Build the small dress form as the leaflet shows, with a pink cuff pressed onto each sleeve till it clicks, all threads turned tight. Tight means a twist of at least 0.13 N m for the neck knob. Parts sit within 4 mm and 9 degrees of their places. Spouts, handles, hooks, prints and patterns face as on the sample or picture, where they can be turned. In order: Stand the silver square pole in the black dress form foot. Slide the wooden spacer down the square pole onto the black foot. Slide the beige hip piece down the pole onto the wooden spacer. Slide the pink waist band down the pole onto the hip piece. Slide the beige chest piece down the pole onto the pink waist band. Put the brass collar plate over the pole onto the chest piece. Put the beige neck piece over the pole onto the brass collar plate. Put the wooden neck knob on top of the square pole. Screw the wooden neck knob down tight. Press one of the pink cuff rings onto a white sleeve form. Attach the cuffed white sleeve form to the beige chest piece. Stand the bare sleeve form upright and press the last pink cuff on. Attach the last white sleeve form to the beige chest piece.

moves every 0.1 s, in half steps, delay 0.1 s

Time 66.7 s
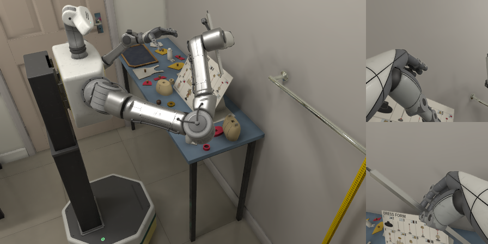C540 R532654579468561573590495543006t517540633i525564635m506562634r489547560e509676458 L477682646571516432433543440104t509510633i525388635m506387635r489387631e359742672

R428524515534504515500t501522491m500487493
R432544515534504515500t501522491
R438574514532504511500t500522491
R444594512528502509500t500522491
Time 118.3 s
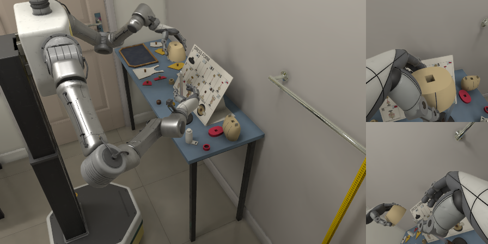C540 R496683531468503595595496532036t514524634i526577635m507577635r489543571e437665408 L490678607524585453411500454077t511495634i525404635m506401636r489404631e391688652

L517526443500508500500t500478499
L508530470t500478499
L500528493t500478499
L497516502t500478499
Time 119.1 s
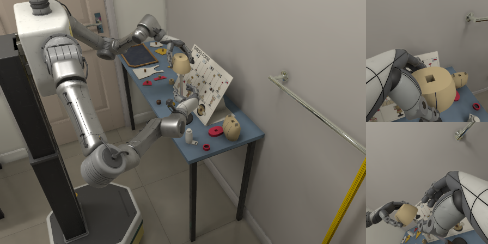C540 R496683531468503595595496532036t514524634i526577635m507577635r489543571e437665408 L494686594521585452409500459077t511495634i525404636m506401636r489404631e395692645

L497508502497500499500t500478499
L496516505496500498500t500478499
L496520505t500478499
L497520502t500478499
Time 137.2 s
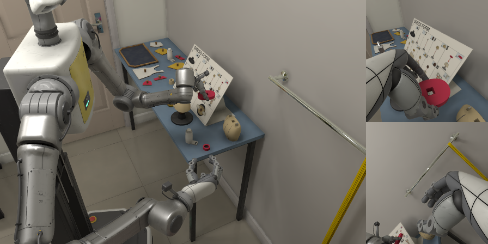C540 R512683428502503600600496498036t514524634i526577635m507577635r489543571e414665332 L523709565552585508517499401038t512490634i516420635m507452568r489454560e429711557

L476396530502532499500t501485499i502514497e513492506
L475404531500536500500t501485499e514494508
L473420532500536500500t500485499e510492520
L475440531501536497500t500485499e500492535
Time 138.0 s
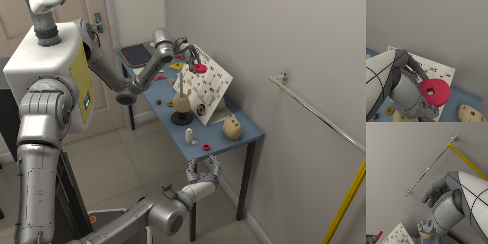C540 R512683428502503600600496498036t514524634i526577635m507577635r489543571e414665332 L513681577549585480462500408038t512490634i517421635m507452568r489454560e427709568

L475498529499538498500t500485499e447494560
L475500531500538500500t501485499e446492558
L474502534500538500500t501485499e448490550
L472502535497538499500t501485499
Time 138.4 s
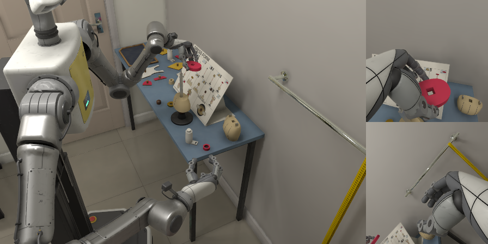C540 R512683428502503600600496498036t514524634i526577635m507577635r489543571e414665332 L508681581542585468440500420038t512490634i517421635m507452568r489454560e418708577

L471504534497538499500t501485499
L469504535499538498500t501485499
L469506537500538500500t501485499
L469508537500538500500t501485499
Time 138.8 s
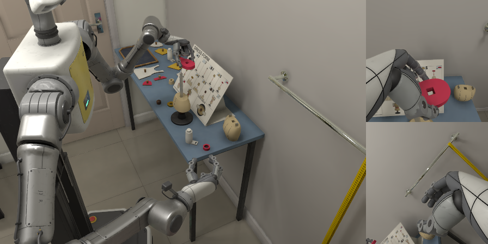C540 R512683428502503600600496498036t514524634i526577635m507577635r489543571e414665332 L502682588532585457420499440038t512490634i517421635m507452568r489454560e408705586

L471518534500534500500t501485499
L475526529499530498500t501485499
L485528518499518498500t501485499
L492528507t501485499
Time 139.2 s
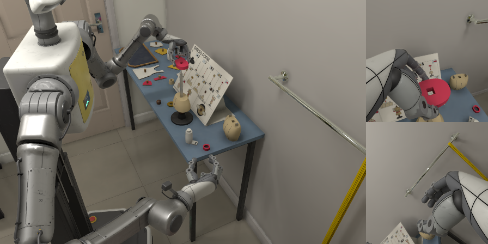C540 R512683428502503600600496498036t514524634i526577635m507577635r489543571e414665332 L496686594521585451408500460038t512490634i517421635m507452568r489454560e399702593

L497518499t501485499
Lt501485499
Lt501485499
Lt501485499
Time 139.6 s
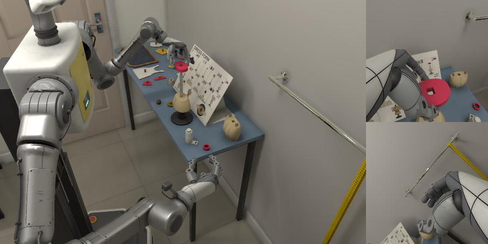C540 R512683428502503600600496498036t514524634i526577635m507577635r489543571e414665332 L496689594521584451408500461038t512490634i517421635m507452568r489454560e396703591

L497500499t501485499
L497508499499500503500t501485499
L497516499t501485499
L497518499t501485499
L497520499t501485499
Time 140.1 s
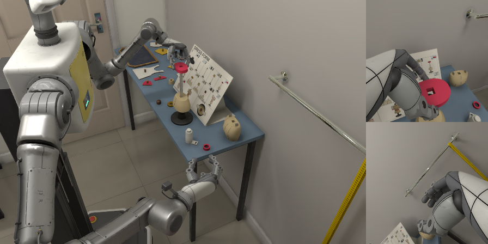C540 R512683428502503600600496498036t514524634i526577635m507577635r489543571e414665332 L496691594519585450408498461038t512490634i517421635m507452568r489454560e396703591

L498520501t501485499
L498520501t501485499
L497522499t501485499
L497530499t501485499
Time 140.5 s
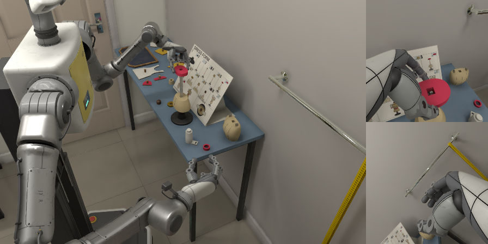C540 R512683428502503600600496498036t514524634i526577635m507577635r489543571e414665332 L496696594519584450408498461038t512490634i517421635m507452568r489454560e394704589

L498548501t501485499e490516476
L498566501t501485499e485518467
L497576499t501485499e481518465
L497582499500500500500e481516465
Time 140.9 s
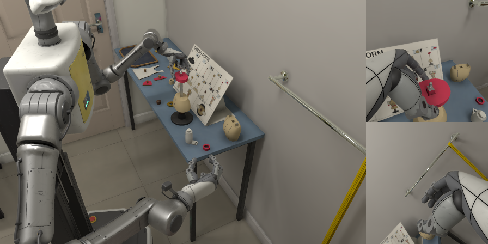C540 R512683428502503600600496498036t514524634i526577635m507577635r489543571e414665332 L496706594519584450408498461038t512490634i517421635m507452568r489454560e391707584

L496584500e482516466
L497580502e487514470
L498564501e493510476
L497548499
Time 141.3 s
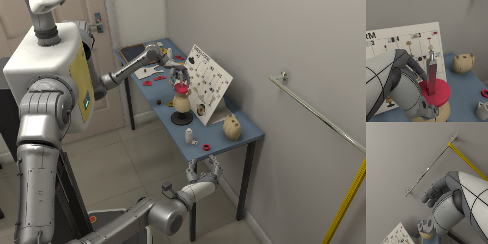C540 R512683428502503600600496498036t514524634i526577635m507577635r489543571e414665332 L496723594519584450408498462038t512490634i517421635m507452568r489454560e387711577

L498532501
L498522501
L498510501
hold
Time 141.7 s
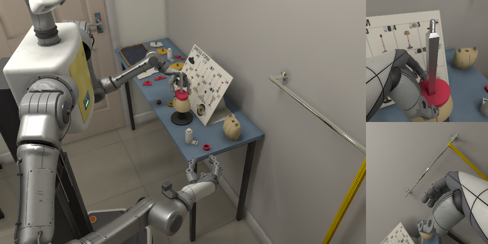C540 R512683428502503600600496498036t514524634i526577635m507577635r489543571e414665332 L496732594519584450408498461038t512490634i517421635m507452568r489454560e386712574

L498500501
hold
Lt501489499i500510498
Lt500496500i500503500
Lt500501500i500499500
hold
Li500499500
Lt500501500
Lt499503500i500497500
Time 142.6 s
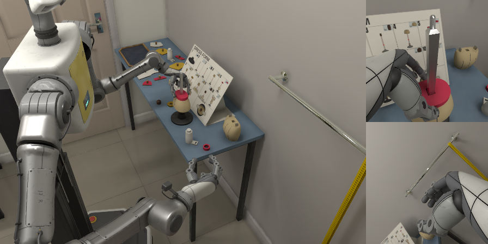C540 R512683428502503600600496498036t514524634i526577635m507577635r489543571e414665332 L496732594519585450408498461041t512492634i517418635m507452568r489454560e386712574

Lt499504500i500496500
Lt499502500i500495500m500501502r500501502
Lt500499500i500493500m500501506r500501506
Lt500499500i500493500m500502508r500503507
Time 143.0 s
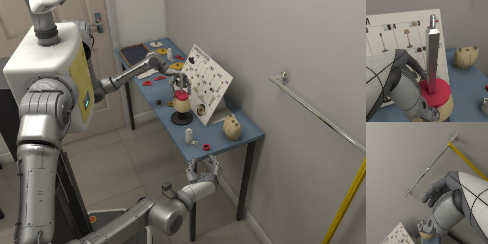C540 R512683428502503600600496498036t514524634i526577635m507577635r489543571e414665332 L496732594519584450408498461046t511495634i517414635m507452569r489454562e386712574

L496490505t500503500i500491500m500501508r500502507
L493478511t499505500i500492500m500500506r500501505
L490464522t500503500
L489456528
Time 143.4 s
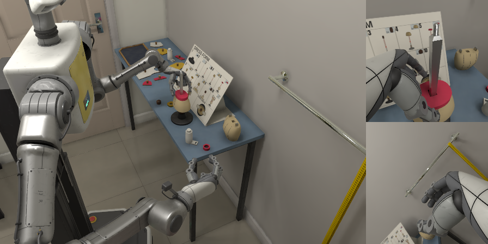C540 R512683428502503600600496498036t514524634i526577635m507577635r489543571e414665332 L495728597519585450408498461054t511498634i517402635m507454579r489457570e386711577

L491460524t500498500r500500501
L493472516
L495486508
L497494502
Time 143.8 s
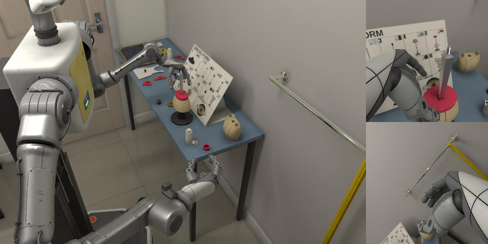C540 R512683428502503600600496498036t514524634i526577635m507577635r489543571e414665332 L494722600519585450408498461053t511497634i517402635m507453580r489457571e386709580

hold
hold
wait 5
B500503504
B498510516
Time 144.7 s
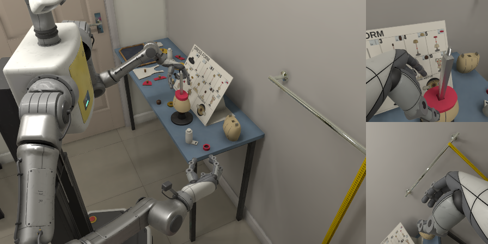C540 R512683428502503600600496498036t514524634i526577635m507577635r489543571e414665332 L494722600519584450408498461053t511497634i517402635m507453580r489457571e385709581

B496521534
B493532550
L496504512 B492540561
B491543566
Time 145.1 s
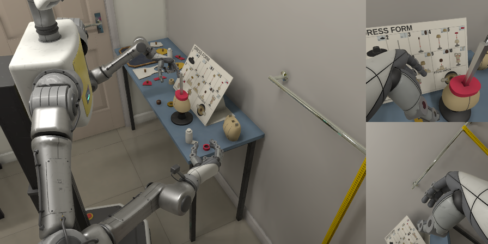C540 R514683452491503600600496509036t514524634i526577635m507577635r489543571e424665343 L477721621524585453413498451053t511497634i517402635m507453580r489457571e374708588

L497500502 B491542566
B492539561
B493532550
B495522536
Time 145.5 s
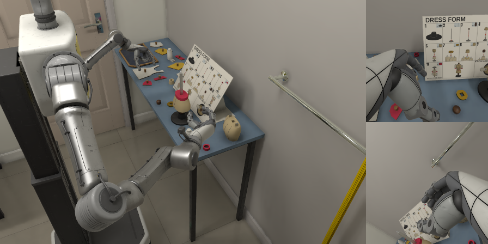C540 R509683498472503596596496529036t514524634i526577635m507577635r489543571e446665376 L439722656534584458424498435053t511497634i517402635m507453580r489457571e342709604

B498510518
hold
hold
hold
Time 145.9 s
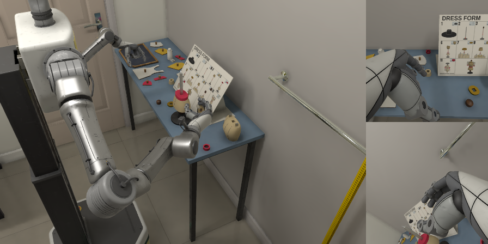C540 R508683504469503595595496531036t514524634i526577635m507577635r489543571e448665381 L433722660535584459426498432053t511497634i517402635m507453580r489457571e338709605

hold
hold
hold
hold
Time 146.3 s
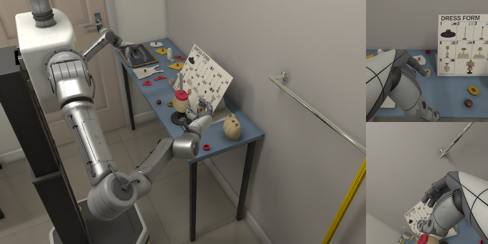C540 R508683504469503595595496532036t514524634i526577635m507577635r489543571e448665381 L433722660535584459426498432053t511497634i517402635m507453580r489457571e338709605

hold
hold
Rt500498501i500504501m500502500
Rt498489502i500514502m500509501r500499510
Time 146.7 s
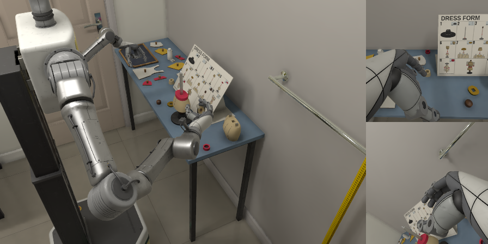C540 R508683504469503595595496531037t514524634i526577635m507577635r489543571e448665381 L433722660535585459426498432053t511497634i517402635m507453580r489457571e338709605

Rt496477502i499522502m500521502r499508537
Rt495471499i499528499m499525501r497536555
Rt497478497i499518498m499525499r500565545
Ri500511497r500559520
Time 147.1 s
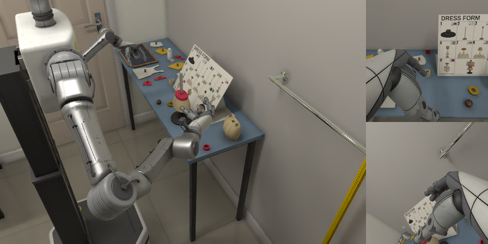C540 R508683504469503595595496531090t510497635i525606637m507601637r488564623e448665381 L433722660535584459426498432053t511497634i517402635m507453580r489457571e338709605

Ri500504499m500508498r501529502
Rr501512498
Rt500501500i500502499m500500499r500504499
R502504503497500499500m500499500
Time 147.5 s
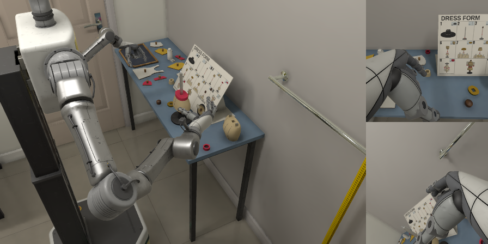C540 R508683504469503595595496531103t509490633i525612635m506613635r489611631e448665381 L433722660535584459426498432053t511497634i517402635m507453580r489457571e338709605

R512512509493500497500
R530526519486500497500i500503499
R544540532478500494500
R557552541472502491500
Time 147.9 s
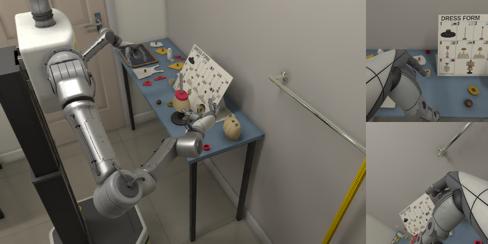C540 R513688507469510594595496532102t509492633i525608636m506612635r488612631e452665383 L433722660535585460426498432053t511497634i517402635m507453580r489457571e338709605

R563558544467502492500
R565558543464502491500
R563556544463500489500
R561554543463502489500
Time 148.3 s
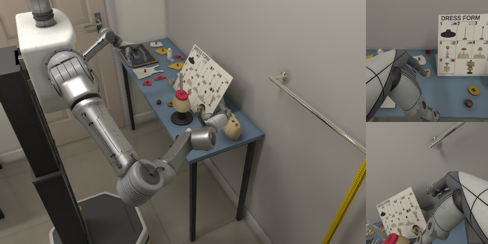C540 R528703517470537588594497533102t509492633i525608636m506612635r488612631e469666395 L433722660535585460426498432053t511497634i517402635m507453580r489457571e338709605

R560550541463502489500
R557552541463502489500
R558552542463502489500
R560556546463502489500
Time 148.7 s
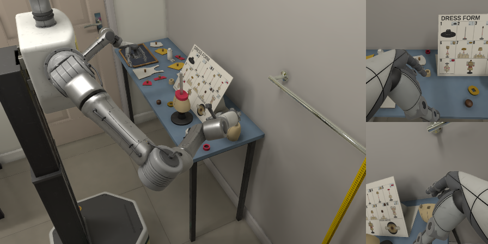C540 R539714525474557578595498533102t509492633i525608636m506612635r488612631e479665405 L433722660535585460426498432053t511497634i517402635m507453580r489457571e338709605

R564558548463502489500
R564562548466502490500
R564562548468502489500e551498602
R554562547472502491500e542502601
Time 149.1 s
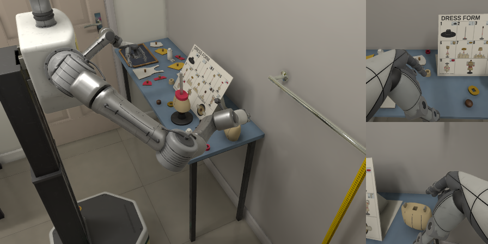C540 R553728535479576561595500532102t509492633i525608636m506612635r488612631e490665422 L433722660535585460426498432053t511497634i517402635m507453580r489457571e338709605

R543558544477502493500e527514596
R522548533486500497500e508522572
R502532520e498524543
R495518508499502498500e492518518
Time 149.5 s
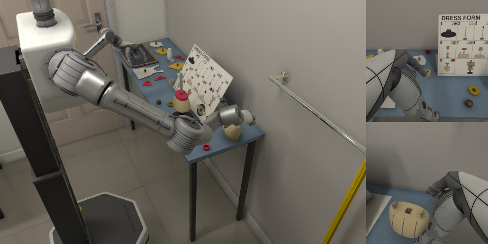C540 R561740543482585550594501533102t509492633i525608636m506612635r488612631e496668442 L433722660535584459426498432053t511497634i517402635m507453580r489457571e338708605

hold
hold
hold
R497510507
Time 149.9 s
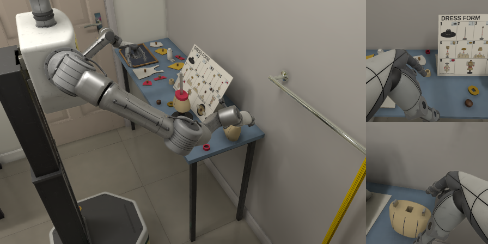C540 R561741544483585550595500532102t509492633i525608636m506612635r488612631e495669443 L433722660535584459426498432053t511497634i517402635m507453580r489457571e337709605

R495522515502502499500
R489538525
R488550530500502500500t500503500m500498500r500498500
R488550530499502498500t501504500i500499499m500495500r500495500
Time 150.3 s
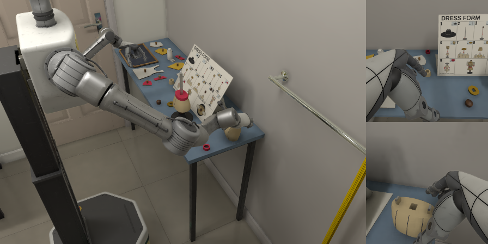C540 R560748548483584551595500531102t509492633i525608636m506612635r488612631e493673447 L433722660535584459426498432053t511497634i517402635m507453580r489457571e338709605

R490544527i500499499m500495500
R492532518
R494520513
R496510505
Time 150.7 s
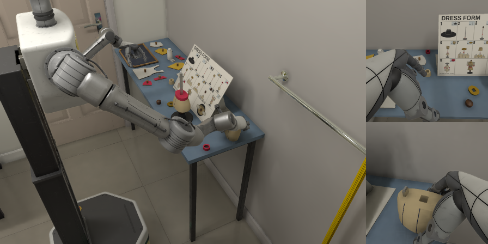C540 R558757553484585550595500530092t510496633i524603637m506606635r488607631e489681457 L433722660535584459426498432053t511497634i517402635m507453580r489457571e338709605

Rt500502501i501509498
Rt500500501i501504497
Rt501503500i500507498m500498500r500498500
Rt501504500i500500499m500495500r500494500
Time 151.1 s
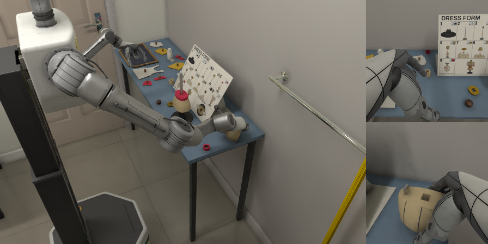C540 R558757554485585550595499530094t510496634i525607636m506606635r488607631e489681457 L433722660535584459426498432053t511497634i517402635m507453580r489457571e338709605

Ri500496500m500495500
Rt501504500m500495500r500494500
Rt501504500i500496500m500495500r500494500
Rt501504500i500496500m500495500r500494500
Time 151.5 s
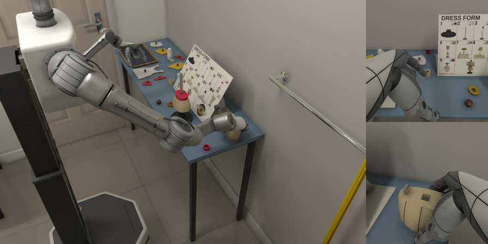C540 R558757554485585550595499530084t511502634i525604636m506600635r488600631e489681457 L433722660535584459426498432053t511497634i517402635m507453580r489457571e338709605

Rt501504500i500496500m500495500r500494500
Rt500499500i500496500m500495500r500495500
Ri500496500m501500500r500495500
Ri500496500m500501500r500500501
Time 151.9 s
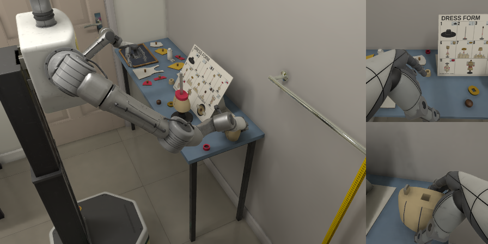C540 R558757554485585550595499530078t511502634i525599636m506596635r488593631e489681457 L433722660535584459426498432053t511497634i517402635m507453580r489457571e338709605

Ri500496500r500501500
Ri500496500
Ri500496500
Rt500504500i500499500m500499500r500499500
Rt501513501i500495500m500496500r500498500
Rt501522500i499490500m500494500r500497500
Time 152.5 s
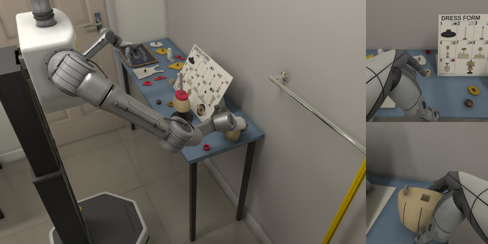C540 R558757554485585550595499530077t511502634i525595635m506596635r488593631e489681457 L433722660535584459426498432053t511497634i517402635m507453580r489457571e338709605

Rt501523500i499488500m500494500r500496500
Rt501522499i499486500m500493500
Rt501522498m500493499
Rt501522499
Rt501522499
Rt500523499
Rt500523499
R498498497t500523499
Rt500523499
Rt500523499
Rt500523499
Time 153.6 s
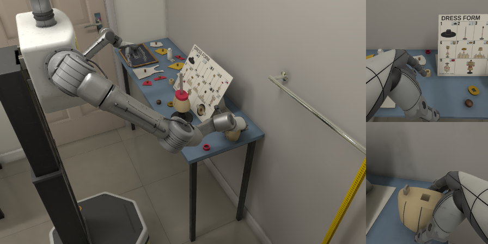C540 R558757554485585551595499530073t511504634i525594636m506595635r488592631e489681457 L433722660535584459426498432053t511497634i517402635m507453580r489457571e338709605

Rt500523499
Rt500523499
R499492498t500523499
R499482498t500523499
R499464498t500523499
R497446499t500523499
R496430498t500523499e523464472
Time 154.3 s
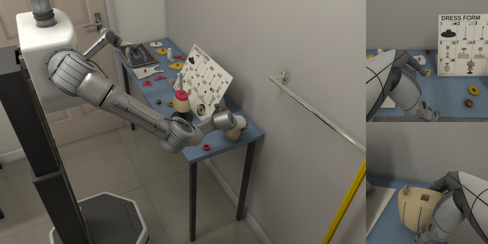C540 R558754554485585550595499530073t511504634i525594636m506595635r488592631e490680455 L433722660535584459426498432053t511497634i517402635m507453580r489457571e338709605

R493420500t500523499e527456470
R490410503t500523499e528450469
R487402505501498502500t500523499
R485392506t500523499
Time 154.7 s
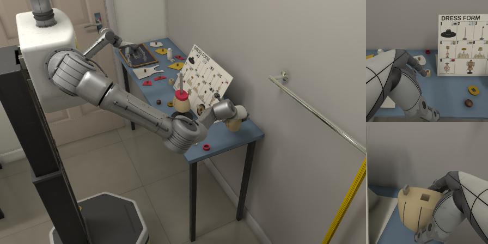C540 R557738554485585550595499530073t511504634i525594636m506595635r488592631e494672448 L433722660535584459426498432053t511497634i517402635m507453580r489457571e337709605

R485390506501496502500t499523499
R480390510t499523499
R473396514t499523499e523442488
R464402521500498500500t499523499e521448497
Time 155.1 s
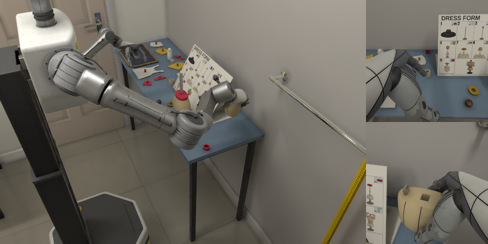C540 R554716556484585551595499531073t511504634i525594636m506595635r488592631e499661442 L433722660535584459426498432053t511497634i517402635m507453580r489457571e337709605

R454406528500496500500t499523499
R440416536t499523499r501496500
R431426541500496500500t499523499
R423440546t499523499
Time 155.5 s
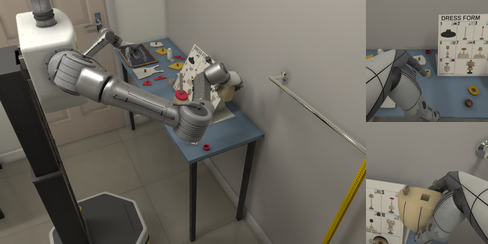C540 R545697561483585550595499533073t511504634i525594636m506595635r489592631e503652441 L433722660535584459426498432053t511497634i517402635m507453580r489457571e338709605

R418452549500496500500t499523499i499488499e510492536
R412460552t499523499e509494543
R412466552501496502500t499523499
R411470553501496502500t499523499
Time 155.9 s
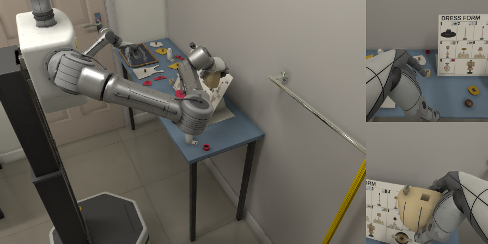C540 R528687572483585550594499534073t511504634i525594635m506595635r489592631e504651448 L433722660535584459426498432053t511497634i517402635m507453580r489457571e338709605

R411470550t499523499
R411468550500496500500t499523499e505498562
R414462551t499523499e505490567
R423464546500496500500t499523499e503488563
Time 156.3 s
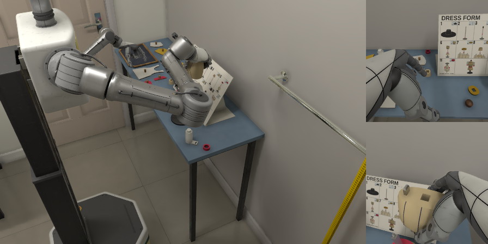C540 R509680583481585550593499536073t511504634i525594635m506595635r489592631e505652460 L433722660535584459426498432053t511497634i517402635m507453580r489457571e338709605

R434470537498494501500t499523499
R457486521t499523499
R481506507500496500500t499523499
R495516499t499523499
